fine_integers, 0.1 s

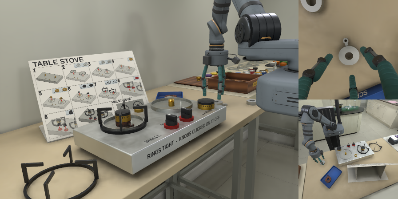R 475 -198 50, 1 0 -100, -77 64 0, 81. Camera -94 811 356, 68 -69 -27, -72 -69 -5
47490,-19834,5031,-13289,28368,-5,8059

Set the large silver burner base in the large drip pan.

47535,-19827,5012,-13294,28418,28,8061
